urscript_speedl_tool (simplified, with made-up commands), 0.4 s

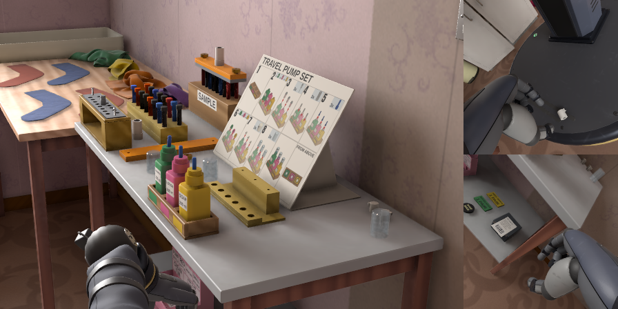R -99 650 939, 0 100 0, 73 0 68, 20, tips 15 22 125, 15 71 126, 6 44 74, -10 40 66, -22 39 60. L -541 1047 1037, -2 100 2, -17 -3 98, 20, tips 15 -22 125, 15 -71 125, 6 -43 74, -10 -40 66, -21 -39 60. Base. Camera 1413, 0 34 94, 100 -1 0

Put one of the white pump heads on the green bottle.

right: speedl(in_tool([0.000, 0.000, 0.000, 0.00, 0.00, 0.00]), a=5)
right: rq_move(202)
right: set_thumb([0.000, 0.000, 0.000])
right: set_index([0.000, 0.000, 0.000])
right: set_middle([0.000, 0.000, 0.000])
right: set_ring([0.000, 0.000, 0.000])
right: set_little([0.000, 0.000, 0.000])
left: speedl(in_tool([0.019, -0.030, 0.013, 0.06, -0.03, 0.06]), a=5)
left: rq_move(202)
left: set_thumb([0.000, 0.000, 0.000])
left: set_index([0.000, 0.000, 0.000])
left: set_middle([0.000, 0.000, 0.000])
left: set_ring([0.000, 0.000, 0.000])
left: set_little([0.000, 0.000, 0.000])
set_base([0.000, 0.000, 0.000])
